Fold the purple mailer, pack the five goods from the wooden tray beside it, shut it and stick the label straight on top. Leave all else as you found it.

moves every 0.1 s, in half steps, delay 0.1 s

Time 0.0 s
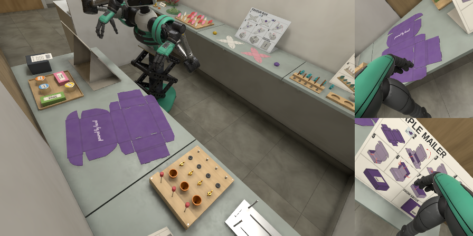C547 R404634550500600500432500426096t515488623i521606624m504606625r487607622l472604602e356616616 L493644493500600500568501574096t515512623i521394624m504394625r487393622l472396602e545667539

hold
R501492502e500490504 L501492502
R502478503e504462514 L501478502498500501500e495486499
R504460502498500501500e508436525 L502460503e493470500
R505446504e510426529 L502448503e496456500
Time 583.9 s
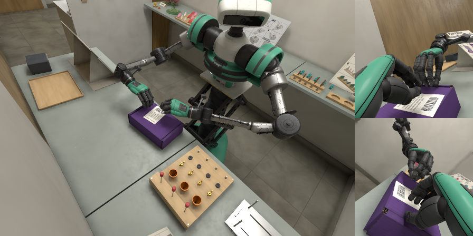C547 R482666426540586469569450448021t515527625i521562625m504562625r488563622l473565609e488648520 L501658414429559537567573513000t515460624i523450625m506451624r490458560l478460555e629632372

R500488496511500514500t500507500i500495500m500495500r500495500l500495500 L514498512486484524500t500517501i503480502m500483501r500500503
R500492493518500522500t500507500i500495500m500495500r500495500l500494500 L517498513485482530500t500522500i501475501m500481500r500499503
R500500493522502526500t500506500i500495500m500495500r500495500l500495500 L518498515485482530500i499483499m500482500r500500502l500500502
R500504493523502528500t500506500i500494500m500495500r500495500l500495500 L517498513485482530500r500500502
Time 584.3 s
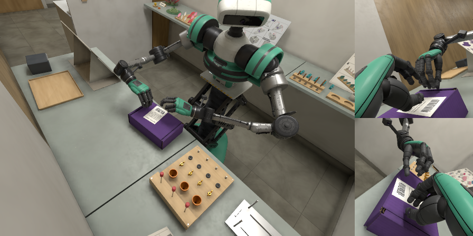C547 R482665426527594480575466443005t515535625i521555626m504555625r488556622l472556609e486644518 L504657417414547521550586511037t515480624i525426626m506430625r490458564l478460557e632637375

R500508493521500527500t500506500m500496500r500495500 L515498514485482530500t500503500m500494500
R500512496515500521500t500506500 L515498514485484530500r500501501l501500501
R501516497510500513500t501509497i500495498m500497499 L515500514484482528500
R499520498t502519493i499490496m500495498 L515500514484482528500r500501501l500501501
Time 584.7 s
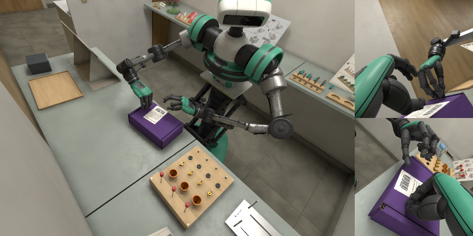C547 R481667425513599491578484440000t515540625i521552626m504551625r488551622l472553609e485641517 L507656418405532507532594507044t515483624i524424625m506424625r490459565l478460558e632642378

R500518500501500502500t502522490i499487495m500494497 L516504516487482529500l500501501
R502516499t503529485i498482492m501493496 L516510516489480529500
R503516498t503524488i498485493m501495497 L519518517492478530500
Rt503522488 L521522516497478530500
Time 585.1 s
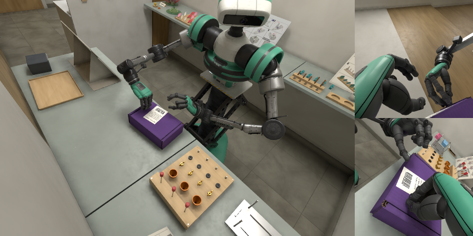C547 R480669425511599492578486439000t515546623i522551626m504548624r488551622l472553609e485641516 L510657421401512491512599500044t515483624i524424625m506424625r490459566l478461559e630650383

Rt504524486i497484492m500494496 L521526516497478530500
Rt505529482i495483491m501492495 L514528512496480528500e469540539
Ri495483492m501492496 L505532509495482524500e465534535
Rt506527484i497483491 L493536500497486518500
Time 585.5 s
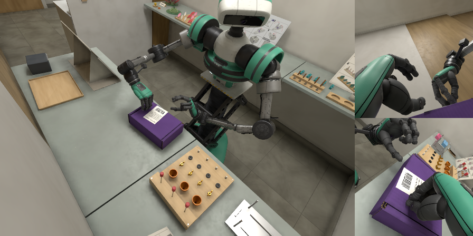C547 R481669425511599491578486440000t514550621i522548625m505550624r488551622l472553609e485641516 L515662424404488475489599496044t515483624i524424625m506424625r490459566l478461559e623661393

Ri497482491 L487532494498490513500
L486518492
Rt506525485i497483491 L489506493500498500500
Rt505524485i498485492m501492496 L490500492
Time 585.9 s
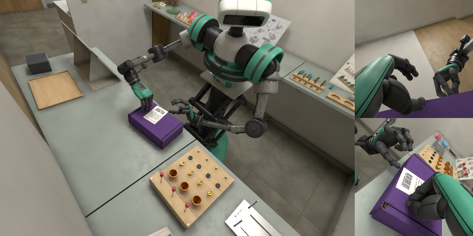C547 R481669425511599491578486440000t513550621i522548625m504549624r488551622l472553609e485641516 L513667423406482471483598495044t515483624i524424625m506424625r490459566l478461559e619664396

Rt504519489i498487494m501494497 L491500493
Rt503513493i500491497m500496499
Rt503506496i503496499m500498500
Rt502497500i504501501m500500501
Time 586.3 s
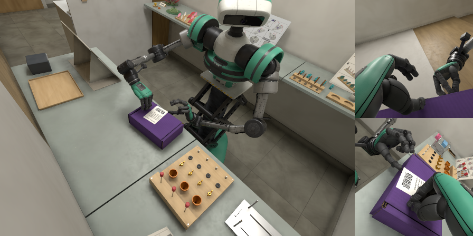C547 R481669425511599491578486440000t513550621i522548625m503550624r488551622l472553609e485641516 L512667422406482471483598495044t515483624i524424625m506424625r490459566l478461559e618664396

Rt499494501i500503501m500501502
Ri501504501
Rt499496500m499502502
Rt499496500i501503501 L496502498
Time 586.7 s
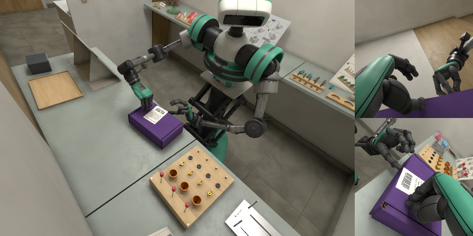C547 R481669425511599491578486440000t513547620i523548625m503549624r488551622l472553609e485641516 L512666422406483471483598495044t515483624i524424625m506424625r490459566l478461559e618664396

hold
hold
Rt499496501i501504501m499503502 L498496497
L498494497
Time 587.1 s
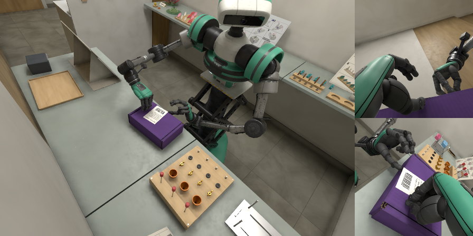C547 R481669425511599491578486440000t513546620i523548625m503549624r488551622l472553609e485641516 L512666422406483471483598495044t515483624i524424625m506424625r490459566l478461559e618664396

L497492499
Rt498496501 L497492499
L496492498
Ri502503502 L498494497
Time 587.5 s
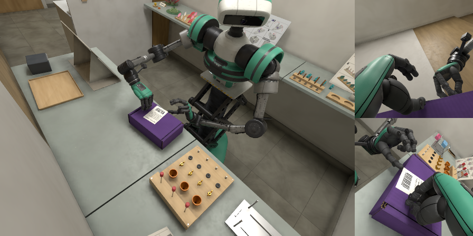C547 R481669425511599491578486440000t513545620i523549625m503549624r488551622l472553609e485641516 L512665422406483471484599495044t515483624i524424625m506424625r490459566l478461559e619663396

L498494497
Rm499504502 L497494499
Ri501503501 L495494499
L495494499t499498500
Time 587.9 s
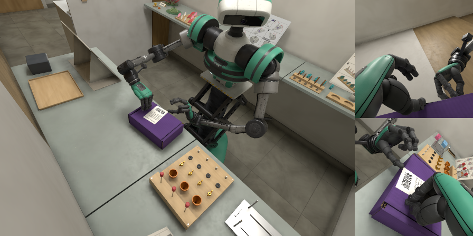C547 R481669425511599491578486440000t513545620i524549625m503549624r488551622l472553609e485641516 L511664422406483471484599495046t515484625i524424625m506424625r490459566l478461559e619663395

Ri500503501 L494494497
L494496497t500497500
Ri500502500 L494496497
L494494497
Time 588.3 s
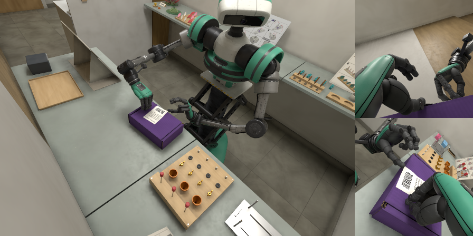C547 R481669425511599491578486440000t513544620i524550626m502549624r488551622l472553609e485641516 L511663422406483471484599495045t515484625i524424625m506424625r490459566l478461559e619663395

Ri499500500
Lt500497500
Ri499499500m500502502
Ri499499500
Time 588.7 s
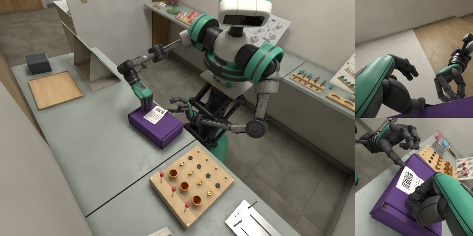C547 R481669425511599491578486440000t513543620i523551626m502550624r488551622l472553609e485641516 L511662422406483471484599495044t515483625i524424625m506424625r490459566l478461559e619663395

Ri499499500
Ri499499500 L494498497499504503500t499498499
Rt499500500 L494494497499508503500
Ri499499499 L495494496499510503500
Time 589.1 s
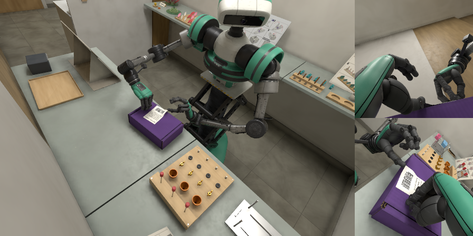C547 R481669425511599491578486440000t512542620i522550626m503549624r488551622l472553609e485641516 L511662422405482473483598495043t515482624i524424625m506424625r490459566l478461559e619663395

Ri499499500 L496494498499510503500
L496494498499510503500
Rt499500500 L495494496499512503500
L494494494499514503500t500498500
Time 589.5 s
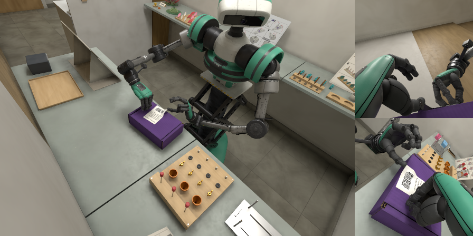C547 R481669425511599491578486440000t512542620i521549625m503549624r488551622l472553609e485641516 L510661422404481480481598496045t515483624i524424625m506424625r490459566l478461559e619661393

L492494495499514503500
hold
L496500498498504501500t499497501
Ri500498500
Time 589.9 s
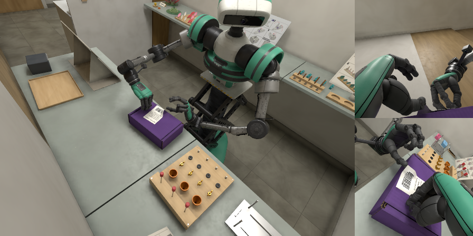C547 R481669425511599491578486440000t512542620i521550625m503549624r488551622l472553609e485641516 L510660422403479488480598497044t516482624i524424625m506424625r490459566l478461559e618659391

L499500498500500500500
Lt498499500
L496500498501500495500t497499499
L495502499501500490500e502492492
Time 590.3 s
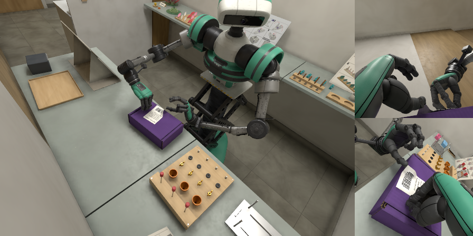C547 R481669425511599491578486440000t512542621i522548625m503549624r488551622l472553609e485641516 L510660422403480488480598497043t516482625i524424625m506424625r490459566l478461559e618659391

L495502499501500490500
L492502498501500490500t497501500
L492502498500500488500
L492502498502500487500t497503500
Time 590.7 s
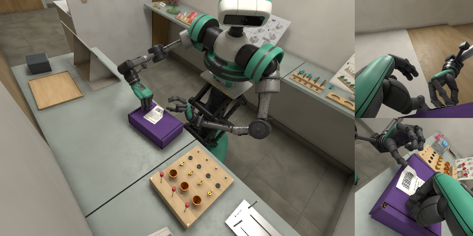C547 R481669425511599491578486440000t512542621i522548625m503549624r488551622l472553609e485641516 L509660422402487488487599499040t515479624i524424625m506424625r490459566l478461559e619658389

L491502496501500486500t497505500
L491502496502500483500t497506500
L490500494502498480500t497507501
L490500494502498480500t497508501
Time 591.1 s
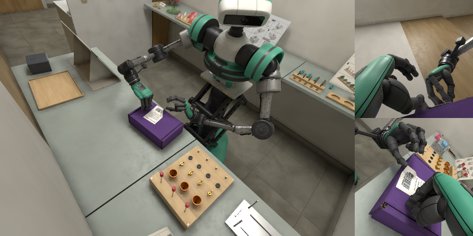C547 R481669425511599491578486440000t512542621i522548625m503549624r488551622l472553609e485641516 L508661421401498488498600500039t516478624i524424625m506424625r490459566l478461559e622656388

Rt499501500 L490502494502500480500t497509501
L490504494502500480500t496510501
L490502494502500480500t496511501
L490502494501500481500t495512501
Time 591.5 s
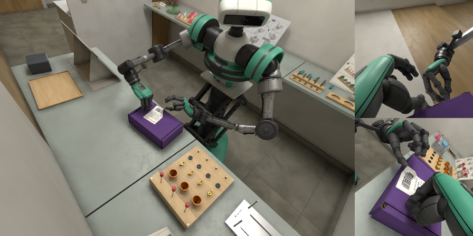C547 R481669425511599491578486440000t512542621i522548625m503549624r488551622l472553609e485641516 L506660421402512488512599502040t516478624i524424625m506424625r490459566l478461559e625654386

L490504494501500481500t495512500
L490504494501500481500t495512500
Lt495512500
hold
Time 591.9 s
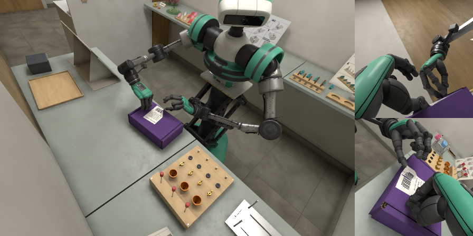C547 R481669425511599491578486440000t512542621i522548625m503549624r488551622l472553609e485641516 L505660421404525488525597503043t515482624i524424625m506424625r490459566l478461559e628652385

L494506497499500498500
Lt497510500
hold
L494506497501500497500t500505500i500503500m500503500
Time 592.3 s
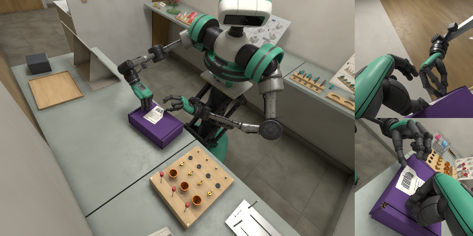C547 R481669425511599491578486440000t512542621i522548625m503549624r488551622l472553609e485641516 L505661421404526488526597503046t513485624i524424625m506424625r490459566l478461559e628652384

L490506494500500488500t502501500i500505500m500505500
Rm499503502 L487506494502502480500i500505500m500505500
L489506493502504476500t502500500i500505500m500505500e504480484
L491506493504506475500t501499500i500502500m500502500
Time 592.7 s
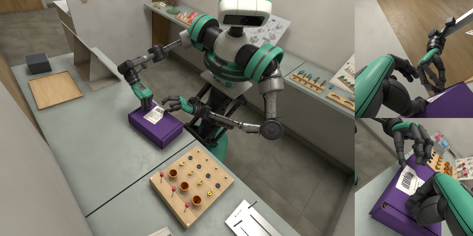C547 R481669425511599491578486440000t512542621i522548625m503549624r488551622l472553609e485641516 L504662420407535489535594504041t514485624i524429625m506429625r490459566l478461559e628651384

L491504493503506473500t501490499i500504499m500504499r500500499l500500499
L490502494502508476500t501477496i499510498m500510497r500500497l501500497
L488500495500508477500t502466490i498517495m499516494
L488500495500508477500t503468489i498517495m499516494r500500497l501499497
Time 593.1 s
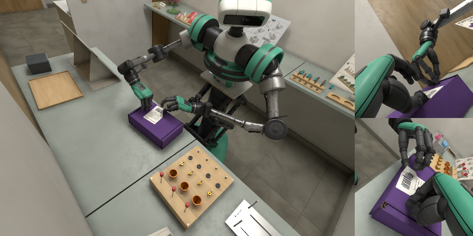C547 R481669425511599491578486440000t512542621i522548625m503549624r488551622l472553609e485641516 L502663419416553495553585503007t516462620i522441623m506440622r490460563l479461557e628645379

L489500497501506478500t499512504i501492502m500492503r500500503l500500503
Rt499500500 L490498499501506478500r500500502l500500502
L490498499499506479500l500501502
L489496497501504481500r500500501l500500501
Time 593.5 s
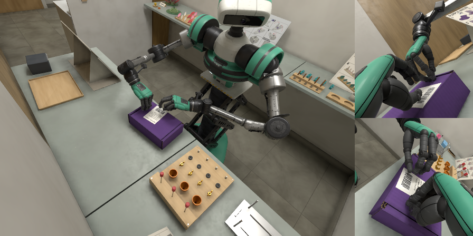C547 R481669425511599491578486440000t512542621i522548625m503549624r488551622l472553609e485641516 L501663418424564499564576501020t515470623i523434625m506434625r490460565l479461559e626641376

L492498498500502488500
hold
hold
hold
L508494502499494514500t500503500i500496500m500496500
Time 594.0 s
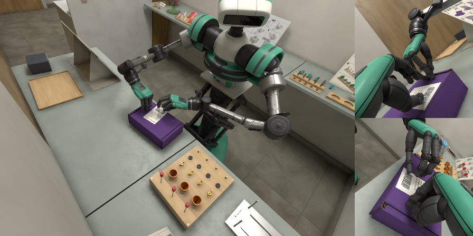C547 R481669425511599491578486440000t512542621i522548625m503549624r488551622l472553609e485641516 L500663418428569499569572500026t515474624i524433625m506432625r490460566l479461559e623637374

L517488506498488529500t500509500i500491500m500491500
L521488508501486537500
L520488507499486538500
Rt499500499 L521496508497488539500
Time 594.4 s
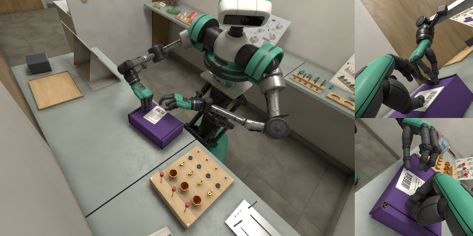C547 R481669425511599491578486440000t512542621i522548625m503549624r488551622l472553609e485641516 L502661419418557494557582504041t515481624i524425625m506425625r490460566l479461559e627644378

L524502509495488538500
L525510511495488538500
L525512511495488538500
L525512511495490538500e487528522
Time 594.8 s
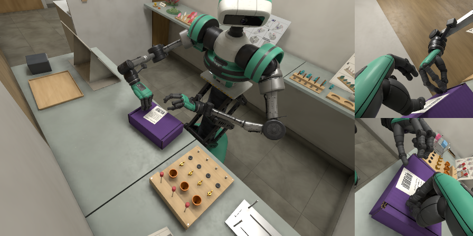C547 R481669425511599491578486440000t512541620i521548625m503549624r488551622l472553609e485641516 L507659421407533485532594504044t515483624i524424625m506423625r490460566l479461559e631652385

L523512512493490539500e480526521
L518516508492490537500
L512524505494488536500
Rt499501500 L504534500493488535500
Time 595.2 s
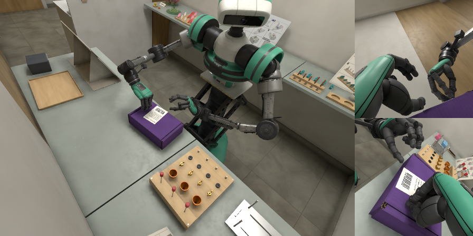C547 R481669425511599491578486440000t512541620i521548625m503549624r488551622l472553609e485641516 L512661423403505477505600500044t515483624i524424625m506423625r490460566l479461559e627657389

L496540498491490533500
L492528495493494520500
L490512494
L490502494
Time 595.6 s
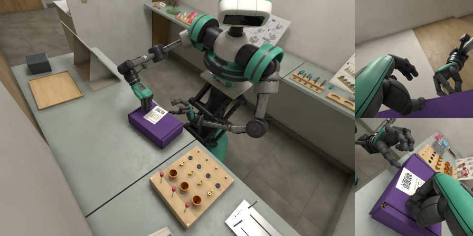C547 R481669425511599491578486440000t512541620i521548625m503549624r488551622l472553609e485641516 L513667422406482471483598495044t515483624i524424625m506423625r490460566l479461559e620664396

L491500493502500499500
L495496496
L496494498
L496492498
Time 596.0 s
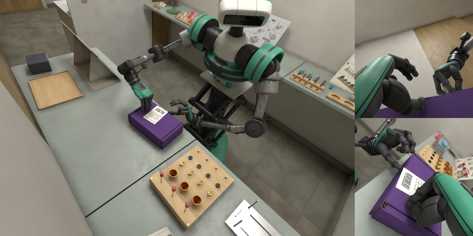C547 R481669425511599491578486440000t512541620i521548625m503549624r488551622l472553609e485641516 L512667422406482471483598495044t515483624i524424625m506423625r490460566l479461559e619664397

L498492497
L498492497
L496494498t499499500
L496494498
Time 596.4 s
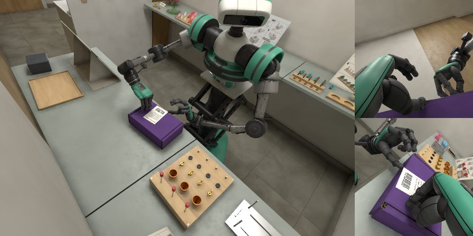C547 R481669425511599491578486440000t512541620i521548625m503549624r488551622l472553609e485641516 L512665421406483471484599495045t516483624i524424625m506423625r490460566l479461559e619664396

L496494498t498499500
L496494500
Rm500502502 L495494499
L495496499
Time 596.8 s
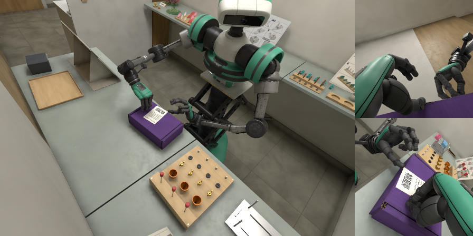C547 R481669425511599491578486440000t512541620i521548625m503549624r488551622l472553609e485641516 L512664421406483471484599495045t515484624i524424625m506423625r490460566l479461559e620663396

L495496499
L495496499
Rm499502502 L494494497t499498500
L494494497498504501500t499498500
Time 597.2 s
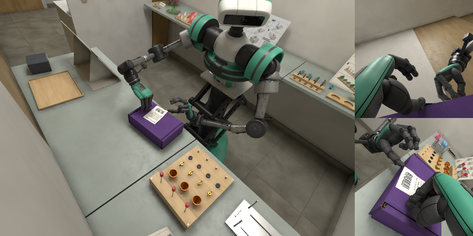C547 R481669425511599491578486440000t512541620i521548625m503549624r488551622l472553609e485641516 L511663421406483471484599495045t515483624i524424625m506423625r490460566l479461559e620663396

L492494498499508503500t499498501
L493494500499510503500t499498501
L495496499499510503500
L492496498499512505500
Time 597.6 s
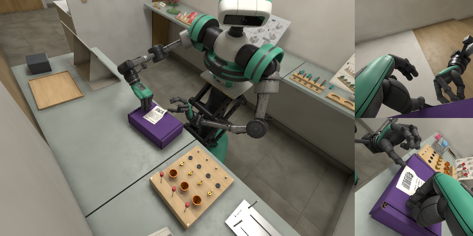C547 R481669425511599491578486440000t512541620i521548625m503549624r488551622l472553609e485641516 L511662422405482475483598496043t514482625i524424625m506423625r490460566l479461559e620662394

L492498498499514505500
L491498501499514505500t500501499e485490486
L491498501499514505500e486490488
Lt501503499
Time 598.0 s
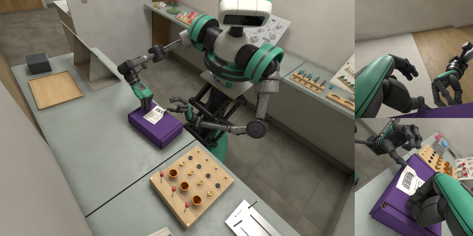C547 R481669425511599491578486440000t512541620i521548625m503549624r488551622l472553609e485641516 L510661422404479484479598497042t514480625i524424625m506423625r490460566l479461559e618661392

L496500500500504500500t501503500
hold
hold
L497502499500500496500
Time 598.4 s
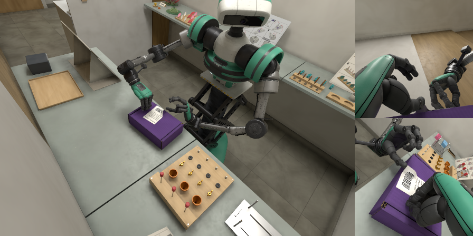C547 R481669425511599491578486440000t512541620i521548625m503549624r488551622l472553609e485641516 L509661422403478488478598497044t515482624i524424625m506423625r490460566l479461559e617660391

L496500498501500490500
L495500499502500487500
L495500499502500487500
L495500499502500487500
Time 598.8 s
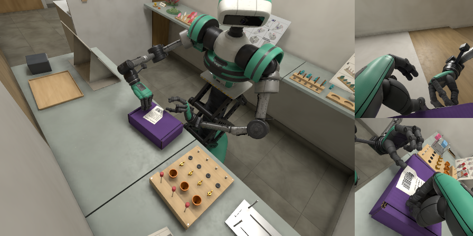C547 R481669425511599491578486440000t512541621i521548625m503549624r488551622l472553609e485641516 L509661422402483488483599498044t515483624i524424625m506423625r490460566l479461559e618659391

L495500499502500487500
L495498499503500485500
L494498497502500483500
L492498498502500480500
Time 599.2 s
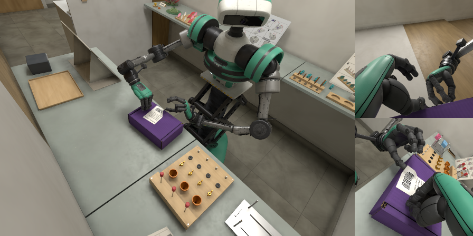C547 R481669425511599491578486440000t512541621i521548625m503549624r488551622l472553609e485641516 L508661422401493487493600499044t515483624i524424625m506423625r490460566l479461559e621658389

L492498498502500480500
L492498498502500480500
L494498497503500482500
L494498497503500482500
